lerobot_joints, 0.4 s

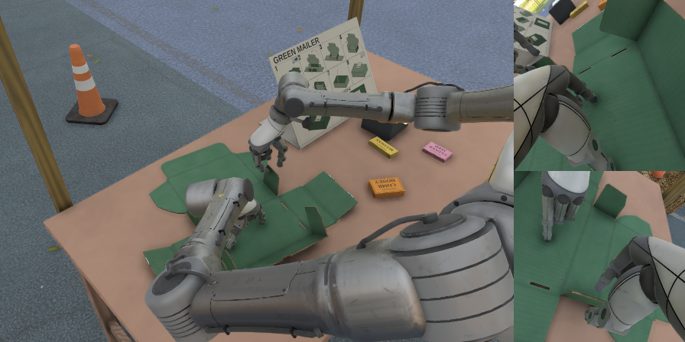R joints 46 27 -46 75 60 -71 -24, 688 -131 89, -10 -22 -97, 40 88 -24, 13, tips 15 30 134, 16 72 135, 7 47 80, -11 43 71. L joints 46 30 -66 81 79 -46 -40, 606 42 15, 1 -1 -100, -8 100 -1, 70, tips 9 8 134, 16 -109 135, 7 -47 81, -11 -43 71. Torso joints 841. Base. Camera 24 559 938, 54 -51 -67, -69 -73 0
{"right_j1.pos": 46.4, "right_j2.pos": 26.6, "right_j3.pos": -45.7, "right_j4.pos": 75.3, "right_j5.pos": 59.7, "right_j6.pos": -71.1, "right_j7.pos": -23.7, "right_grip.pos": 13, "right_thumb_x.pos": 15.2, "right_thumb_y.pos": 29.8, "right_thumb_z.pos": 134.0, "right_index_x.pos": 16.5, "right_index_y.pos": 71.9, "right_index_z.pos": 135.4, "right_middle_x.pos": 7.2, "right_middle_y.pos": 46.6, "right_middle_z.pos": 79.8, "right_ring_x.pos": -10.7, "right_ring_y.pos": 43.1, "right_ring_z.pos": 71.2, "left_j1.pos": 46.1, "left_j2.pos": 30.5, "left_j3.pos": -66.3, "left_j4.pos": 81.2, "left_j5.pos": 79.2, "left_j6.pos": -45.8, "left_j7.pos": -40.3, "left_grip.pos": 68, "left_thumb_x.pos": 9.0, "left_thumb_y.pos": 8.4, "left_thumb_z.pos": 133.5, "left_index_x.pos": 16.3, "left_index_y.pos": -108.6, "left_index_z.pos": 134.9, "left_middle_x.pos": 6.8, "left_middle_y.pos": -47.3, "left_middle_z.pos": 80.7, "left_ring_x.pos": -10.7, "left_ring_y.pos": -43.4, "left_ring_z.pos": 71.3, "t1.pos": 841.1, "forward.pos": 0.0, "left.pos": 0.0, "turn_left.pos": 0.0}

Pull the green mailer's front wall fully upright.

{"right_j1.pos": 45.9, "right_j2.pos": 25.5, "right_j3.pos": -46.1, "right_j4.pos": 72.6, "right_j5.pos": 59.4, "right_j6.pos": -68.8, "right_j7.pos": -25.5, "right_grip.pos": 4, "right_thumb_x.pos": 15.6, "right_thumb_y.pos": 35.6, "right_thumb_z.pos": 133.9, "right_index_x.pos": 16.5, "right_index_y.pos": 63.8, "right_index_z.pos": 135.5, "right_middle_x.pos": 7.1, "right_middle_y.pos": 46.8, "right_middle_z.pos": 79.8, "right_ring_x.pos": -10.8, "right_ring_y.pos": 43.1, "right_ring_z.pos": 71.3, "left_j1.pos": 46.1, "left_j2.pos": 29.3, "left_j3.pos": -67.3, "left_j4.pos": 78.8, "left_j5.pos": 78.7, "left_j6.pos": -46.0, "left_j7.pos": -40.5, "left_grip.pos": 54, "left_thumb_x.pos": 10.0, "left_thumb_y.pos": 0.5, "left_thumb_z.pos": 135.5, "left_index_x.pos": 16.7, "left_index_y.pos": -95.8, "left_index_z.pos": 137.6, "left_middle_x.pos": 6.8, "left_middle_y.pos": -46.8, "left_middle_z.pos": 80.5, "left_ring_x.pos": -10.7, "left_ring_y.pos": -43.5, "left_ring_z.pos": 71.1, "t1.pos": 839.9, "forward.pos": 0.0, "left.pos": 0.0, "turn_left.pos": 0.0}
